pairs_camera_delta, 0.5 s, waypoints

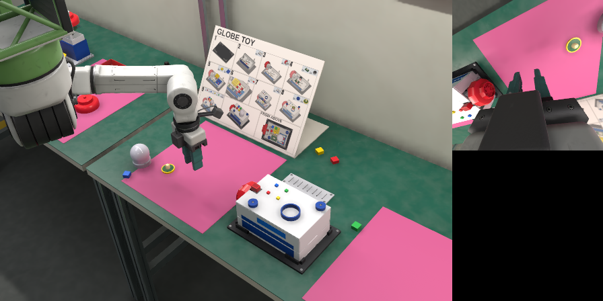R -89 30 1473, 9 77 63, -59 -47 65, 28. Base. Camera 1068, -8 -77 -64

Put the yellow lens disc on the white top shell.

position x=-81 y=-8 z=+109 rotation rx=-1.8 ry=-18.3 rz=-14.9 | base forward=+0 left=+0 turn_left=+0.0
